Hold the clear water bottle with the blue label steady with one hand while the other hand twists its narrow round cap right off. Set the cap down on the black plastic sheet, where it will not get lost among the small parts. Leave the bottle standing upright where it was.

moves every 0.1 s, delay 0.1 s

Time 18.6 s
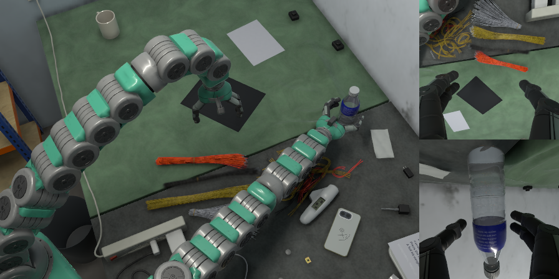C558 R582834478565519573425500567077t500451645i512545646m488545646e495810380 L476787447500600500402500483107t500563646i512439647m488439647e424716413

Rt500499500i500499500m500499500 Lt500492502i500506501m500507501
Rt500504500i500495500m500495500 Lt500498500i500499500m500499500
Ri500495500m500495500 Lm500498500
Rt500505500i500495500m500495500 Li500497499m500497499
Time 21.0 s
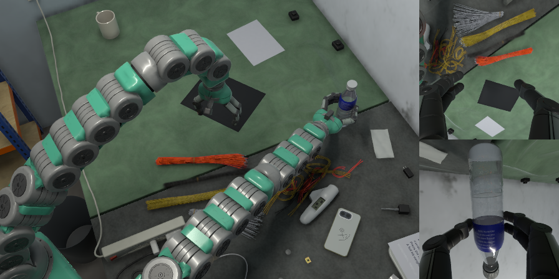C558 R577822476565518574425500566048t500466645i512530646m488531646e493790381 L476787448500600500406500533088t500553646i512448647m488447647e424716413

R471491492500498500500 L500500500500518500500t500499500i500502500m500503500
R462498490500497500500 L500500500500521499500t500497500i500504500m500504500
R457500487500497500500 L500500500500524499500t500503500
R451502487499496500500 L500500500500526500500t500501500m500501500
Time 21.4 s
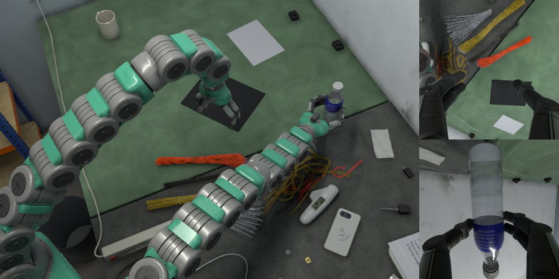C558 R564820472563519575423500564048t500466645i512530646m488531646e487774379 L476787447500600500418500558083t500551646i512450647m488450647e423715413

R448501485499496500500 L500500500500528500500t500494500i500506500m500506500
R446500485500495501500 L500500500500529500500t500497500i500503500m500503500
R446502486500495501500 L500500500500530500500t500495500i500505500m500505500
R447501485500494500500 L500500500500530500500
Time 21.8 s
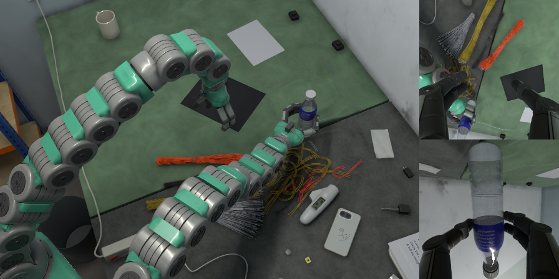C558 R542820466558519579420500559048t500466645i512530646m488531646e477762376 L476787447500600500448500585077t500548646i512454647m488454647e423715414

R447503486499494500500 L499500501500529500500i500504500m500505500
R447501485500495500500 L500500500500529500500t500498500m500503500
R446501486500495500500 L500500499500530500500i500504500m500504500
R446501486500495500500 L500500500500529499500t500497500m500503500
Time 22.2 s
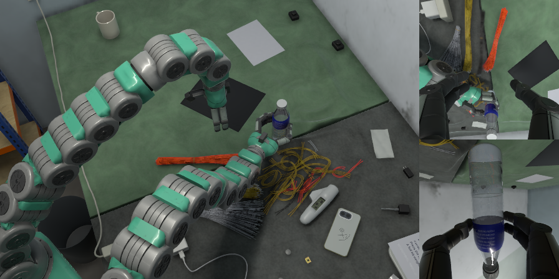C558 R520820459553519583416500554048t500466645i512530646m488531646e465755373 L476787447500600500487500599071t500546646i512457647m488458647e423716414

R446502485499494500500 L500500500500529499500t500496500i500505500m500505500
R446502486500494500500 L500500500500529500500t500496500
R448502486500495500500e471492496 L500500500500530500500t500495500i500505500m500505500
R448501487500495500500 L500500500500530500500t500495500m500503500
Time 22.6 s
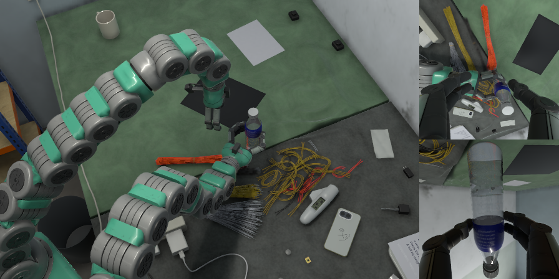C558 R498821452546519587412500547048t500466645i512530646m488531646e452750371 L476787448500600500529500596063t500542646i512462647m488462647e423716415

R453501488500495500500 L500500500500528500500t500495500
R460502490500495500500 L500500500500524500500t500495499i500505499m500505499
R470501493500496500500 L500500500500519500500t500499500i500501500m500501500
R479501495 L500500500500515500500
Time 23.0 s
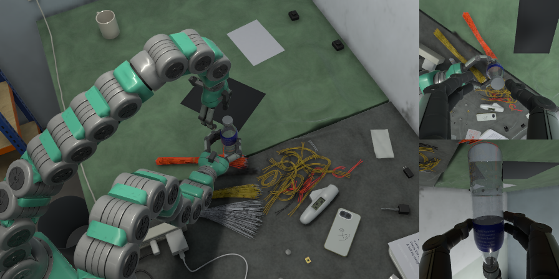C558 R480821447540519589409500541048t500466645i512530646m488531646e441747369 L476787447500600500562500578053t500536645i512466646m488466646e422716415

R487500497500498500500 L499500500500510500500
Li500499500m500499500
Lt500499500
hold
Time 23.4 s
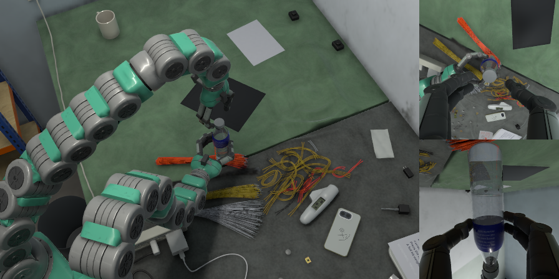C558 R475821446538519590408500539048t500466645i512530646m488531646e437747369 L476787448500600500571500570055t500537646i512465647m488465647e422716415

hold
L501502500t500499500i500501500m500501500
L501505500t500495499i500504499m500504499
L501510500t500498500i500501500m500501500
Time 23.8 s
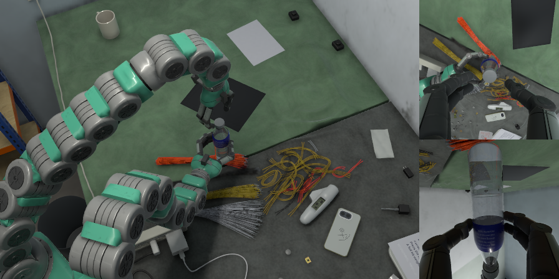C558 R475821446538519590408500539048t500466645i512530646m488531646e437747369 L476788448500600500571500571054t500536646i512465647m488465647e422716415

L501513500t500492499i500506499m500506499
L501515500t500499500i500502500m500501500
L500515500t500496500i500503500m500503500
L500512500t500490498i500508499m500508499
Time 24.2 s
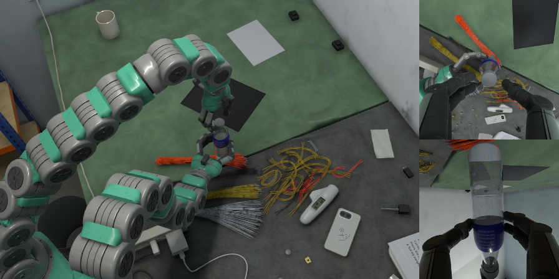C558 R475821446538519590408500539048t500466645i512530646m488531646e437747369 L476793448500600500571500571045t500531645i512469646m488469646e423718415

L500507500t500499500i500501500m500501500
L500503500t500494499i500505500m500505500
Lt500500501i500501501m500501501
Lt500497501i500504501m500504501
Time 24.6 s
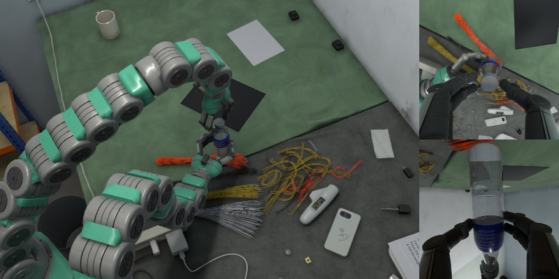C558 R475821446538519590408500539048t500466645i512530646m488531646e437747369 L476796447499600500571500571036t500526644i512473646m488473646e423719415

Lt500497501i500504500m500504500
Lt500496500i500505500m500505500
Lt500495500i500505500m500505500
Lt500495500i500505500m500505500
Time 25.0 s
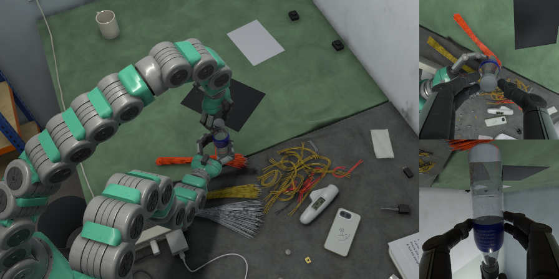C558 R475821446538519590408500539048t500466645i512530646m488531646e437747369 L476796447500600500571500571028t500523645i512478646m488477646e423719415

Lt500501500i500505500m500505500
Lt500499500i500501500m500501500
Lt500488495i500508497m500508497
Lt500475489i500515494m500515494
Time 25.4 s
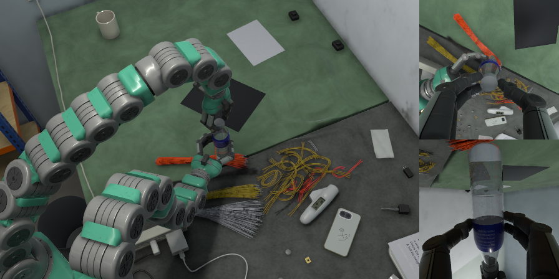C558 R475821446538519590408500539048t500466645i512530646m488531646e437747369 L476796447500600500571500571025t500523646i512481647m488480647e423719415

Lt500469485i500521491m500522491
L500500500500496500500t500472486
L500500500500492500500i500521491m500522491
L500499500500489500500
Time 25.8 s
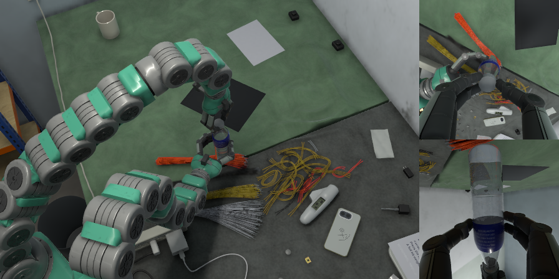C558 R475821446538519590408500539048t500466645i512530646m488531646e437747369 L476796447500600500568500573020t500519644i512481646m488480646e423719415

L500499500500487500500m500523491
L500499500500484500500
R500500500 L500499500500483500500
L501499500500482500500
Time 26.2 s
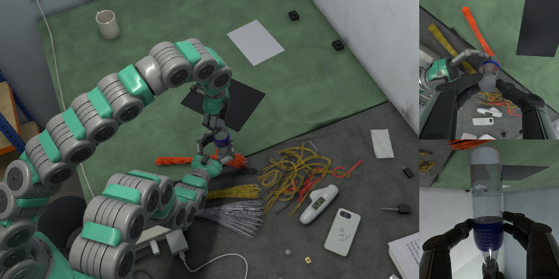C558 R475821446538519590408500539047t500466645i512530646m488530646e437747369 L476796447500600500553500585020t500518644i512482646m488480646e423718415

Rm500486497 L501499500501481500500
L500499500501478500500
L500499500500475500500
R500500500500501500500 L500499500500469500500
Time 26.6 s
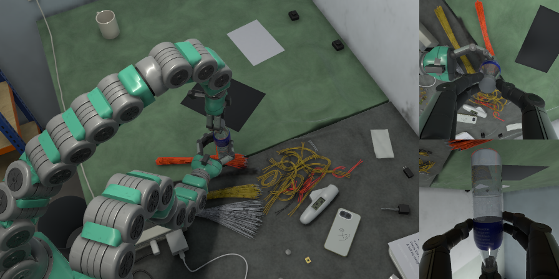C558 R475821446538519591408500538046t500466645i512529646m488530645e437747369 L476796448500600500527500596020t500518644i512483646m488479647e423718415

L500499500500462500500t500474487i500518492m500525489
L500499500500453500500
L500499500500445500500
L500499500500441500500
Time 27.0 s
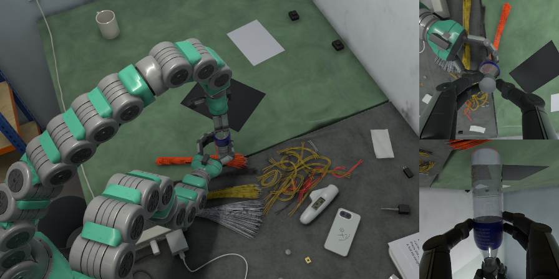C558 R475821446538519590408500539046t500467645i512529646m488530646e437747369 L476796448500600500470500596019t500518644i512483645m488480646e423718415

L500499500500441500500
L500499500500441500500
L500499500500441500500
L500499499500441500500
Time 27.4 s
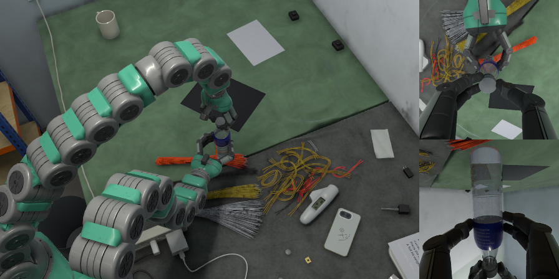C558 R475821446538519590408500539046t500467645i512529646m488530646e437747369 L476796448500600500409500542020t500518644i512483645m488480646e423718414

L500499500500441501500
L499499500500441501500
L499499500500441501500
L499499500500441500500
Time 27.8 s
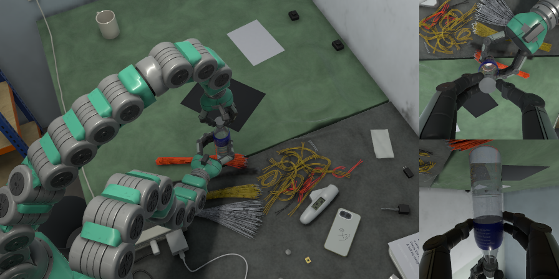C558 R475821446538519590408500539046t500467645i512529646m488530646e437747369 L476796448500600500408500461020t500519644i512483645m488480646e424718414

L500499500500441500500
L499499500500441500500
L499499500499441501500
L499499499499441501500
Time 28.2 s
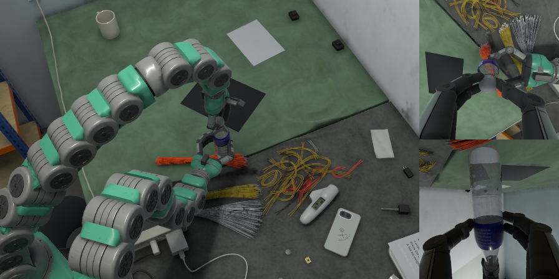C558 R475821446538519590408501539046t500467645i512529646m488531646e437747369 L476795448501600501467501406020t500519644i512483645m488480646e424717413

L500499500499441500500
Rm500484497 L500499500500440500500
L500499500500441500500i500517494m500524490
L500499500500441500500e502504496
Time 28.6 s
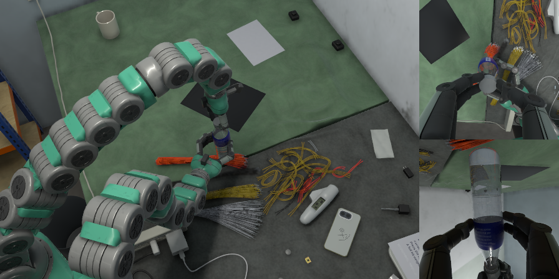C558 R475821446538519590408501539046t500468644i512530646m488531646e437747369 L476795447500600500548500412019t500519645i512484645m488480646e424718413

L500499500500441500500
L500499500500441500500
L500498501500443500500
L500498499500449500500
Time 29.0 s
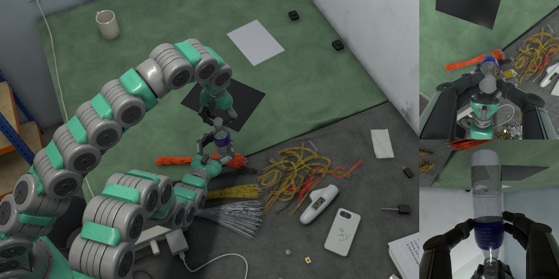C558 R475821446538519590408501539046t500468644i512530646m488531647e437747369 L476795448500600500597500477019t500519644i512484646m488480646e425719412

R500500500 L500498499500457500500
L499498500500467500500
L500497499500477500500
L500497500500487500500
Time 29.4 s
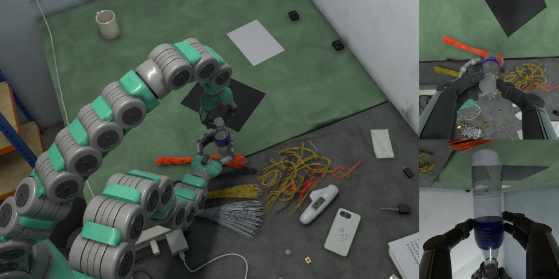C558 R475821446539519590408500539046t500468644i512530646m488531647e437747369 L476794447500600500595500532019t500519644i512484646m488480646e425720411

hold
hold
L500500500
hold
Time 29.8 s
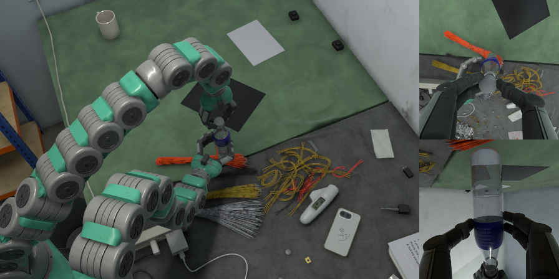C558 R475821446538519590408500539046t500468644i512530646m488531647e437747369 L476794447500600500592500539019t500519644i512484646m488480646e426720411

L500497500
L500493501
R504499502500501500500 L499489505500501500500
R509499503 L498488512
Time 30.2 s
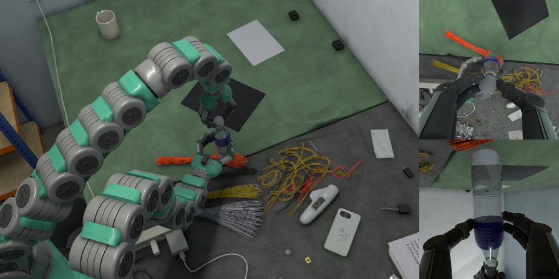C558 R475821446539519590408500539046t500468644i512530646m488531647e437747369 L476792448500600500592500539019t500519644i512484646m488480646e426719411

R518500505500502500500e513502501 L496493522500502500500
R526500507500503500500e518503501 L493499531500503500500
R535500510500504500500e522504503 L492505538501504499500
R542500511500505500500e525506504 L492508541501504499500
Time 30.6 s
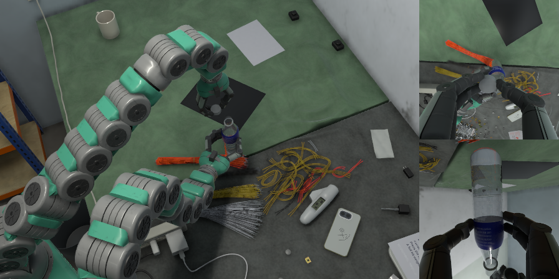C558 R484821449542519589409500542046t500468644i512530646m488531647e441748370 L474790458501600500593499535019t500519644i512484646m488480646e427723415

R547499513500505500500 L491513541501504499500e497521532
R549500513500505500500 L492520540501504499500e495519532
R551501514500505500500 L492524537501504499500e491514531
R551500514500505500500 L493529534501504499500e492517528
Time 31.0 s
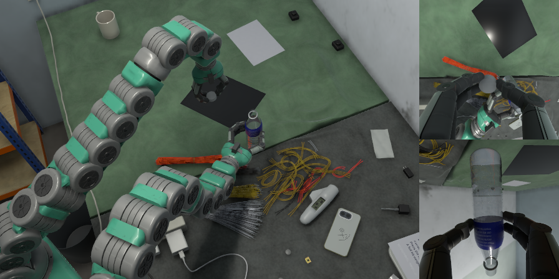C558 R503821454548519586413500548046t500468644i512530646m488531647e453750371 L471795474502600501595498530019t500519644i512484646m488480646e426732427

R552499515500505500500t500519495m500483495 L493534531501504499500e494519524
R552501514500505500500 L494536528501504499500e496522519
R551500515500505500500 L495536527502504499500e497523518
R551499514500506500500 L495536527502504499500
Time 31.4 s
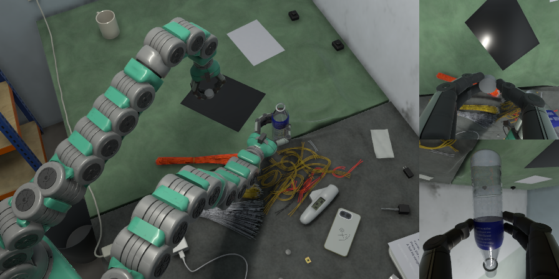C558 R525821461553519582416500554046t500468645i512529646m488530646e465755373 L468809487503600502597497524019t500519644i512484646m488480646e424741438

R551501514500506500500 L494538527501504499500
R552499515501505500500 L494538527501504499500
R552500515500505500500 L495537526502505499500
R552501515500505500500 L494538527502505499500e493527521
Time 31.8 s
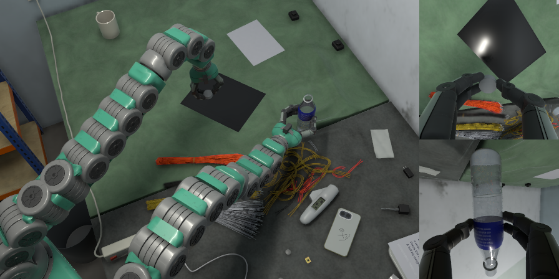C558 R546821467559519578420500560045t500467645i512529646m488530646e476762376 L465825498504600504598495518019t500519644i512484646m488480646e423754446

R551500514500505499500 L495538525502504499500e492526521
R549502514500504500500 L495537522502503499500e493526517
R543501512 L497533515502503499500
R535504510501502500500 L497527511501502499500
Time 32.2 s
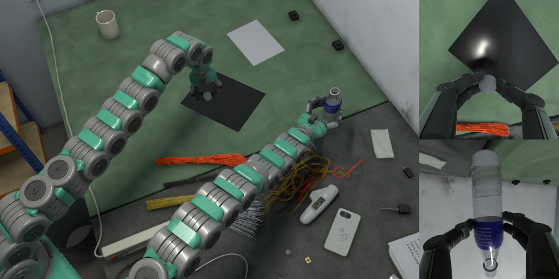C558 R567821473564520574424500565045t500467645i512529646m488530646e486774379 L464840507505600506599494512019t500519644i512484646m488480646e421766454

R531506509 L499522508501502499500
R525510508 L499520505
R520516505 L500519502501501500500
R513519506500500499500 L500517501500501500500
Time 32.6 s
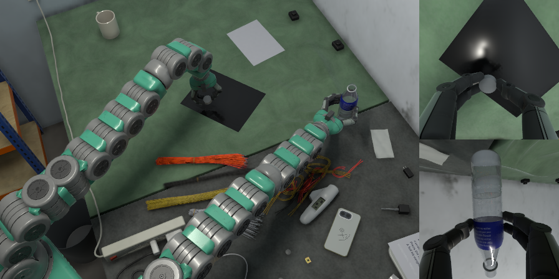C558 R579824477565519573425500566045t500467645i512529646m488530646e494789380 L463850510506600507599494510019t500519644i512484646m488480646e420774456

R508520503 L500515500500501500500
R503518502 L499514501
R501513501 L500510500
R500513500 L500509499
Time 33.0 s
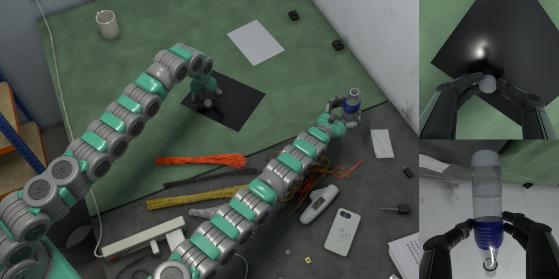C558 R582832478565520573425500566045t500467645i512529646m488530646e496805380 L463856511506600507599494509019t500519644i512484646m488480646e420777456

R500503500 L500505499
hold
hold
hold
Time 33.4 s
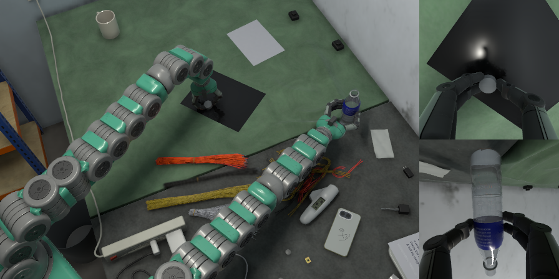C558 R582833478565519573425500566045t500467645i512529646m488530646e495809380 L463857510506600507599494509019t500519644i512484646m488480646e420778456

L500501500
Rt500515497i500489498m500488497 L500502500t500480491i500513495m500519492
Rt500505499i500496499m500496499 Lt500493498i500504499m500507498
Rt500499500i500501500m500501500 Lt500501500i500499500m500499500
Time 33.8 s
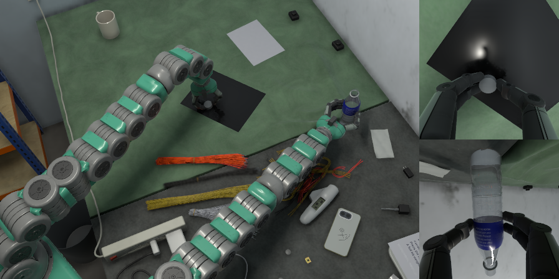C558 R582833478565519573425500566046t500467645i512529646m488530646e495809380 L463857510506600507599494509020t500519644i512483646m488480646e420778456

Rt500499500i500501500m500501500 Lt500501500i500499500
Rt500499500i500502500m500501500 Lt500501500i500498500m500498501
R500501501t500499500i500502500m500502500 Lt500501500i500498500m500497501
Rt500496500i500507500m500506500 Lt500504500i500492500m500493501
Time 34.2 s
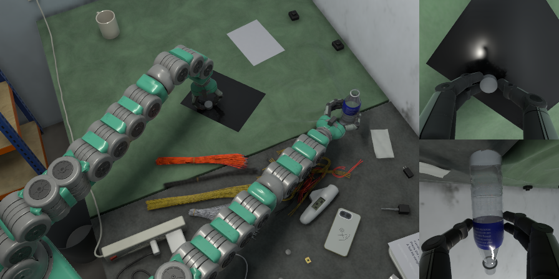C558 R582834478565519573425500566052t500464645i512532646m488533647e495810380 L463857510506600507599494509024t500522645i512482646m488480646e420779456

Rt500488500i500513500m500513500 Lt500506500i500491501m500491501
Rt500487500i500514501m500513500 Lt500507500i500493501m500489501
Rt500492500m500509500 Lt500503500m500489501
Li500499500m500490501
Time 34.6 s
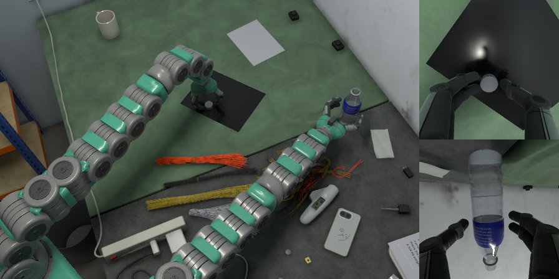C558 R582834478565519573425500566074t500453645i512544647m488545647e495812380 L463857510506600507599494509037t500529645i512474647m488475646e420779456

Lm500491502
Rt500498501i500503500m500503500
R498501498t500494501i500506500m500506500 L499499500
R495500494t500498500i500502500m500502500 L499495500t500503500i500496500m500489502
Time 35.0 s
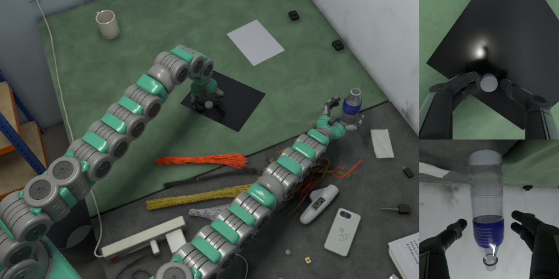C558 R582834478565519573425500566080t500451646i512548647m488548647e495812380 L463857510506600507599494509039t500529645i512473647m488472646e420779456

R491498490t500494500i500506500m500506500 L500489500t500504500i500495500m500489501
R489498487t500495500i500502500m500502500 L500483500t500502500i500498500m500501500
R485496484i500505500m500506500 L500478499t500506500i500494500m500501499
R482496480t500491500i500509500m500509500 L499473499
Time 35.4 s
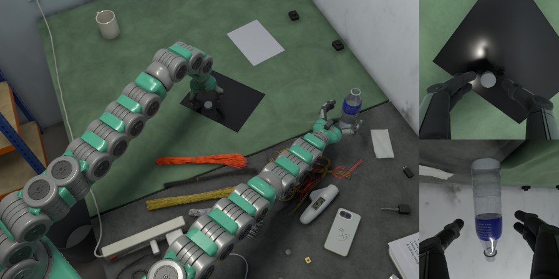C558 R578834474565519573425500566091t500445646i512552647m488552647e495797379 L462852510506600507599494509048t500532645i512470647m488463647e420776456

R479493478t500491500i500510500m500510500 L499469498m500500499
R477489474 L495465495t500506500i500493500m500496500
R475488472 L492464491t500501500i500498500m500499500
R475485471 L488465487t500506500i500494500m500495500
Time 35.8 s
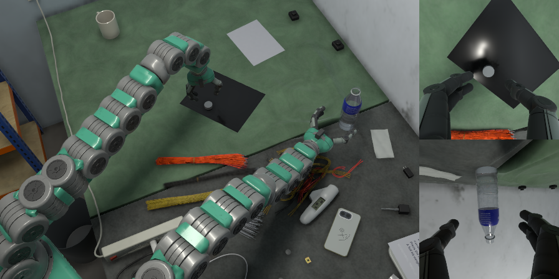C558 R569830463565519573425500566109t500436646i512562647m488562647e491781375 L461839509506600507599493509057t500538645i512464647m488463647e419766455

R476483474 L488466485t500501500i500499500m500499500
R480484478 L488472485t500507500i500494500m500494500
R485484483 L490478488t500509500i500491500m500491500
R490489487 L493483492
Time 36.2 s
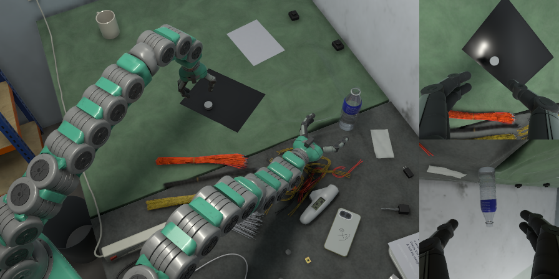C558 R560825453565519573425500566110t500435646i512562647m488562647e486766370 L456827503506600507599493509065t500542645i512460647m488460647e414747449

R494491492 L495490495
R497498496 L497495498
R499499499
R500500500
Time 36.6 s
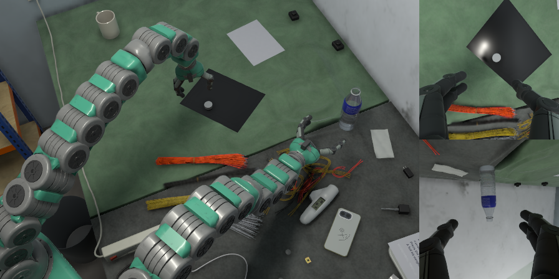C558 R557821450565519573425500566110t500435646i512562647m488562647e484761367 L455823501506600507599494509079t500549645i512453647m488453647e412741447

L500499500
hold
hold
hold
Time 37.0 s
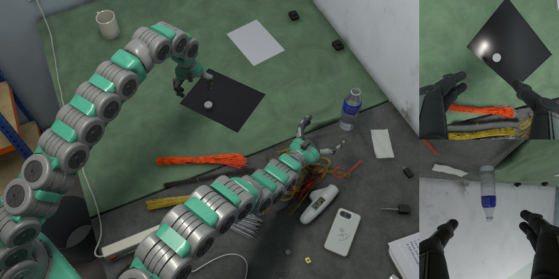C558 R557821450565519573425500566110t500435646i512562647m488562647e484761367 L455823501506600507599494509079t500549645i512453647m488453647e412741447

hold
hold
hold
hold
